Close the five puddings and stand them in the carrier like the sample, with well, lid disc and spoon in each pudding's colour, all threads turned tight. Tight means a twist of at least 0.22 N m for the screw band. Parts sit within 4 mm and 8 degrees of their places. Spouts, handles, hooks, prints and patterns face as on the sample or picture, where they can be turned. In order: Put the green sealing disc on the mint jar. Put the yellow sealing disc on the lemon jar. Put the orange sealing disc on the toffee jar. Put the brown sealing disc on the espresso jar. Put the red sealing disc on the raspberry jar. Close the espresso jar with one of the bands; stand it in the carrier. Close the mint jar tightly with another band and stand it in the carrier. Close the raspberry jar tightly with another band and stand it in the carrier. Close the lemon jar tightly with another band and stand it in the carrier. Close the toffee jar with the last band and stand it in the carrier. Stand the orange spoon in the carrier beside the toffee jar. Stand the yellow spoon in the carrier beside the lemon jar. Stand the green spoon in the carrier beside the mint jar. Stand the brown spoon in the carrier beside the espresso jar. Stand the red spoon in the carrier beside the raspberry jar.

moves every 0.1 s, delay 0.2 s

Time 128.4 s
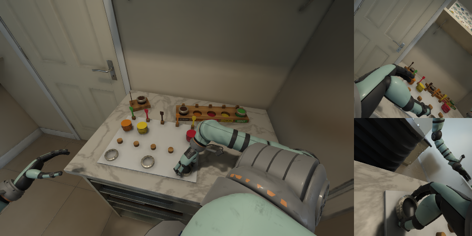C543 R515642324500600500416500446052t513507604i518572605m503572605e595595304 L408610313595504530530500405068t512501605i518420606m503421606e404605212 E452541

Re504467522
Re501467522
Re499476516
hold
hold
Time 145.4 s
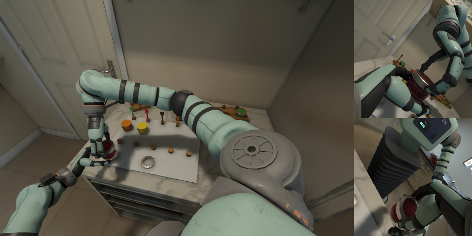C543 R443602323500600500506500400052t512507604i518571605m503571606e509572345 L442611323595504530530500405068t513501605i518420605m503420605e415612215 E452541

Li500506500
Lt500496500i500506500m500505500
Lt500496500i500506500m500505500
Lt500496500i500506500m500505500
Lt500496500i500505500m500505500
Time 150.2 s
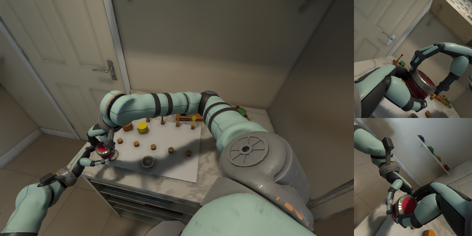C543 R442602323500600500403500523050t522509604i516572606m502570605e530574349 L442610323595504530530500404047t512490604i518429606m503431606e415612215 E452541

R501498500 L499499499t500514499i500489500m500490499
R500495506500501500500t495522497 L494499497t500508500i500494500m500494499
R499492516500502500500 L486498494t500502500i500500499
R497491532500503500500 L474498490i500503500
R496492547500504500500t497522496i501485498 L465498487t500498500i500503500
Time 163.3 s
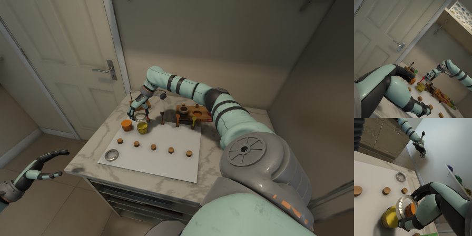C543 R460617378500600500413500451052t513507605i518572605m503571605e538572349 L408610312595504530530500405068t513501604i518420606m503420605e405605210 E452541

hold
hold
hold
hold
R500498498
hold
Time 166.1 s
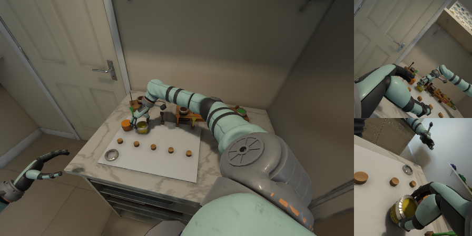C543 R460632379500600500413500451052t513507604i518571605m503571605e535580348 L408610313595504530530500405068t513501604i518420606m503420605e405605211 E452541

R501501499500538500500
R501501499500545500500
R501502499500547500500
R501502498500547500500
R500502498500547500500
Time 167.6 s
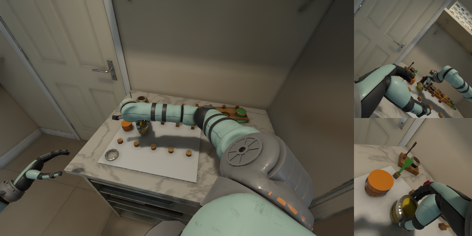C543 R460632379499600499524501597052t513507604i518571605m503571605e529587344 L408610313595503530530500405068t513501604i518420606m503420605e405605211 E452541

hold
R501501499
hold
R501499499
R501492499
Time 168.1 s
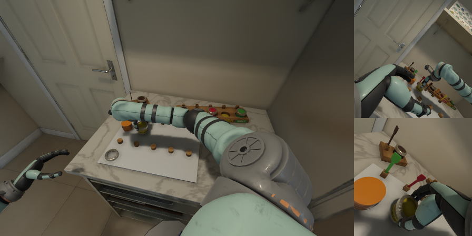C543 R460632379500600500550500587052t513507604i518572605m503571605e522588342 L408610313595504530530500405068t513501604i518420606m503420605e405605211 E452541

R500482499500496500500
R500466497500479500500
R500455493500461500500
R499453489500451500500
R497457486500447500500
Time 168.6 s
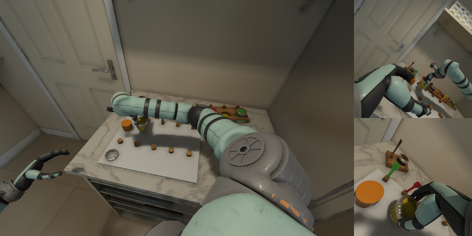C543 R460623378500600500530500595052t514507604i518571605m503571605e526585344 L408610312595503530530500405068t513501604i518420606m503420605e405605210 E452541

R495464482500447500500
R493470479500447500500
R492476476500446500500
R492481473500446500500
R492486471499446501500e504502499
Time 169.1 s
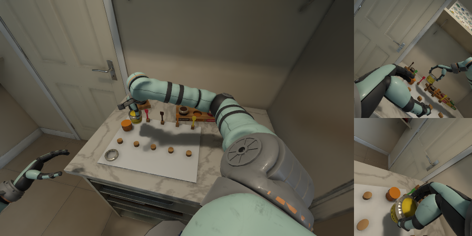C543 R457604370501600500437500577052t514507604i518571605m503571605e544576348 L408610312595504530530500405068t513501604i518420606m503420605e405605211 E452541

R491489470499446501500e493507499
R490493469499447500500e483508500
R490495469499447500500e475506500
R489497467499446501500e468505500
R489498466499446501500e461502500 L501498499
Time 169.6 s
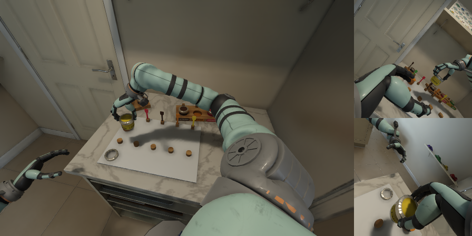C543 R452598354501600500401501487052t514507604i518571605m503571605e544576348 L408610312595504530530500405068t513501604i518420606m503420605e404605211 E452541

R489498464500446500500e456498499 L508499501
R488498462500447500500e452494497 L516498503
R487500458499448500500e450492493 L526498506
R488501458500451500500e451492490 L535499510e508506503
R491503467500464500500 L540499511
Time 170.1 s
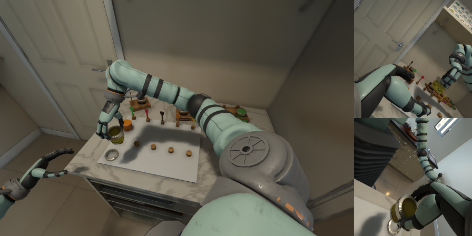C543 R446599335500600500458500409052t514507604i518571605m503571605e524576347 L413610314595504530530500405068t513501604i518420606m503420605e406606210 E452541

R494505478500479499500 L541498511
R497502488500490500500 L541497512
L539498512
L531499509
L521499505
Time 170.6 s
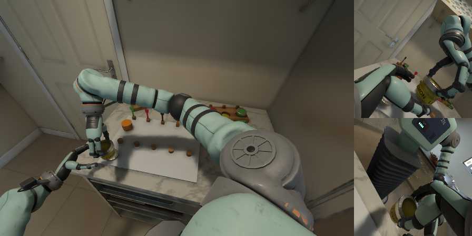C543 R442601323500600500506500400052t514507605i518571605m503571605e508574344 L435610321595503530530500405068t513501604i518420605m503420605e412610213 E452541

R501499499 L510498502
hold
hold
L500499498
Rt500523497
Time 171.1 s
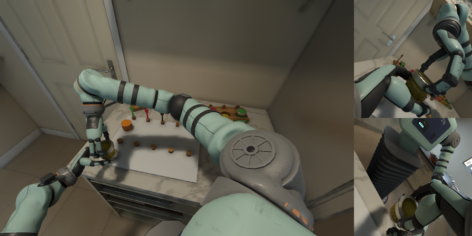C543 R442601323500600500506500400052t514507604i518571605m503571605e508574344 L442610323595503530530500405068t513501604i518420605m503420605e415611215 E452541

hold
hold
R501498499
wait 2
Lt500496500i500502500m500503500
Lt500494500i500504500m500505500
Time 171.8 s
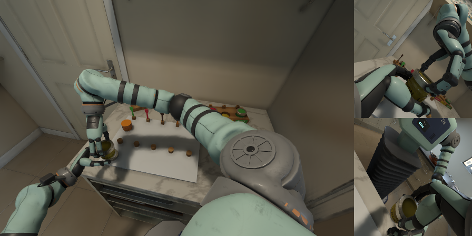C543 R442601323500600500505500400052t513507604i518571605m503571605e508574344 L442610323595504530530500405068t513501604i518420605m503420605e415612215 E452541

Lt500494500i500504500
Lt500494500i500504500m500505500
Lt499494500i500504500m500505500
Lt499495500i500504500m500505500
Lt500495500i500504500m500505500
Lt500495500i500504500m500505500
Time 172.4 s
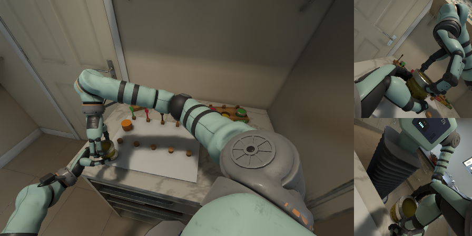C543 R442601323500600500505500400052t513507604i518571605m503571605e508574344 L442610323595504530530500405052t513492604i518427605m503428605e415612215 E452541

Lt500501500i500504500m500505500
Lt500501500i500505500m500502500
Lt500495500i500502500
Lt501485498i500506499m500503499
Rt502523497i498485498 Lt501477496i500511498m500506498
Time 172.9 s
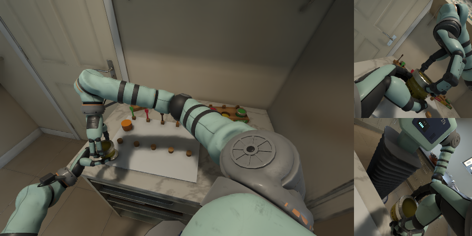C543 R442601323500600500505500400052t513507604i518571605m503571605e508574344 L442610323595504530530500405047t513492604i517431606m503433606e415612215 E452541

Lt502477496i500513498m500507498
R501498499500502500500 Lt502477495i500515498m501509498
R501498498500515500500
R501498498500530500500
R501499499500542500500 L501498499t502478496
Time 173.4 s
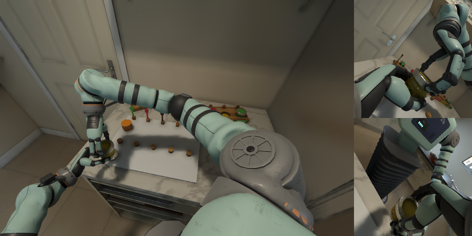C543 R442601323500600500501500400052t512507604i518571605m503571605e508575344 L442610323595504530530500405043t512488604i518432605m503433605e415612215 E452541

R501499499500549500500e533518502
R501499499500552500500
R501499499500552500500e530510501
R501498499500552500500
R500498499500552500500e516500502
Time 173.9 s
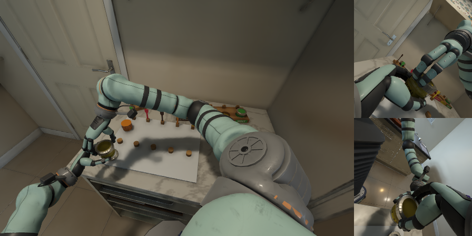C543 R442601323501600500425501433052t512507604i518572605m503571605e523582345 L442610323595504530530500405043t512488604i518432605m504433605e414612215 E452541

R500499498500552501500
R500499498500552500500e495494502
R500499499500552500500
R500499499501552500500
R501499498501552500500
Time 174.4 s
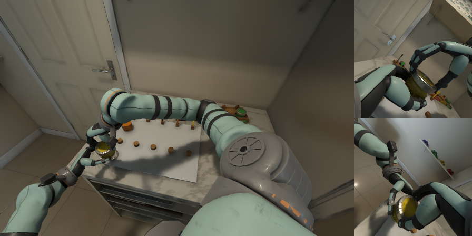C543 R442602323500600499406501534052t513507605i518572605m503571605e527580347 L442610323595504530530500405043t513488604i518432605m504433605e414612215 E452541

R501498498501551500500 Lt503477495i499514498
R500498498501543499500
R500498499501533499500e470456500
R501498500500519500500
R502497500500507500500
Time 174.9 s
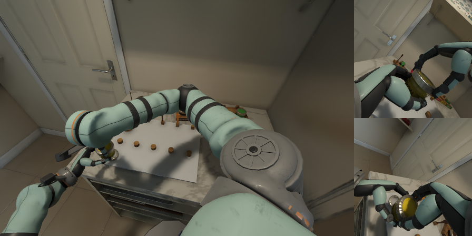C543 R442602323500600500458500591052t513508605i518572605m503572605e512568347 L442610323595504530530500405043t513488604i517433605m504434605e415612215 E452541

R502498499
hold
Lt502483497i500511499m500506499
R500498499500497500500 Lt501494500i500504500m500502500
R500498499500495500500 Lt500501500i500499500m500499500
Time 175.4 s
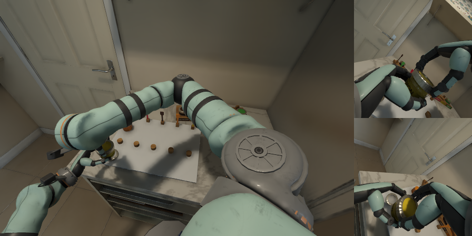C543 R442602323500600500469500595052t513507605i518572605m503571605e507559347 L442610323595504530530500405042t513488604i517432605m504434605e415612215 E452541

R501498499500496500500 Lt500501500i500499500m500499500
Lt500501500i500498500m500498500
Lt500502500i500498500m500498500
Lt500506500i500495500m500495500
Lt500511500i500490500m500490500
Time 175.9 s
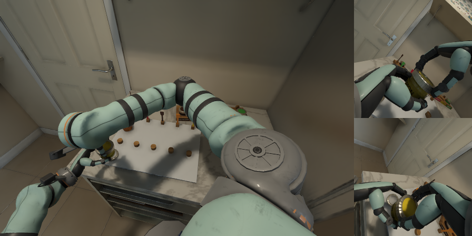C543 R442602323500600500464500593052t514507605i517572605m503571605e509561347 L442610323595504530530500405048t513491605i518430605m504431605e415612215 E452541

R500499498500497500500 Lm500491500
R500499498500485500500 Lt500506500i500495500
R501498498500471500500 Lt500502500i500499500
R502498499500459500500t499522497
R502499499500452500500
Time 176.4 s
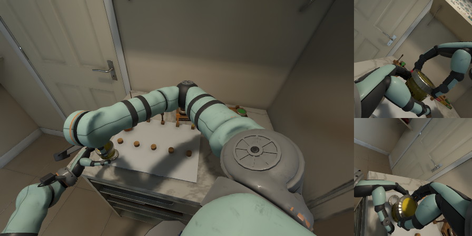C543 R442602323500600500449501586052t514507605i517572605m503571605e512565348 L442610323595503530530500405068t513501605i518420605m504421605e415612215 E452541

R502498499500449501500
R501498499500449501500
R500498499500449501500
R499498499500449500500e507508498
R500498499500449500500
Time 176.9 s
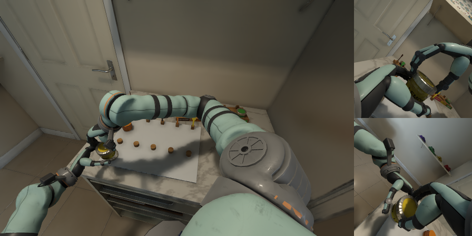C543 R442602323501600500401501513052t512507605i517572605m503571605e529578348 L442610323595504530530500405069t513502605i518420606m504421605e414612215 E452541

R500498499499449500500
R500498499500449500500
R500498498500449501500e469497497
R500498497500449501500
R500498498500450500500
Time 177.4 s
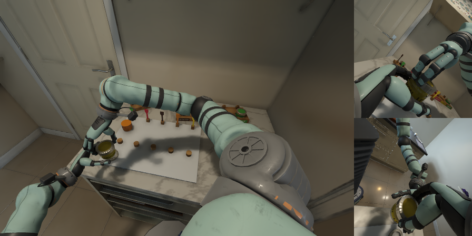C543 R442602323501600500433501426052t512507605i517572605m503571605e526579347 L442610323595504530530500405069t513502605i518420606m504421605e414612215 E452541

R500497499501457500500
R500497498501467500500
R501498498501482500500
R501498499
hold
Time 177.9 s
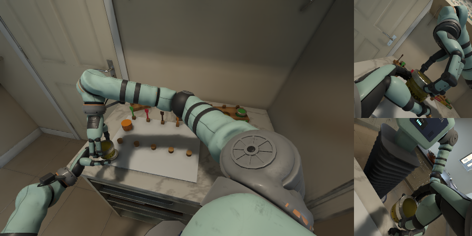C543 R443601323500600500505500400052t512507605i517572605m503571605e509572345 L442610323595503530530500405069t513502605i518420606m504421605e415611215 E452541

hold
hold
Lt500498500i500502500m500503500
Lt500496500i500504500m500505500
Li500504500m500505500
Lt500496500i500504500m500505500
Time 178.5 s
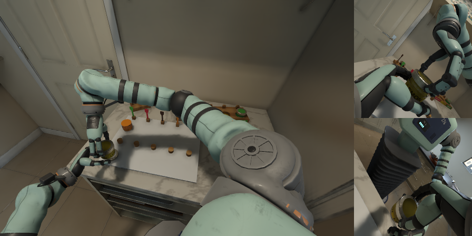C543 R442601323500600500506500400052t512507605i517572605m503571605e509572345 L442610323595504530530500405066t513501605i518421606m504422605e415611215 E452541

Lt500496500i500504500m500505500
Lt500496500i500504500m500505500
Lt500496500i500504500m500505500
Lt500496500i500504500m500505500
Li500504500m500505500
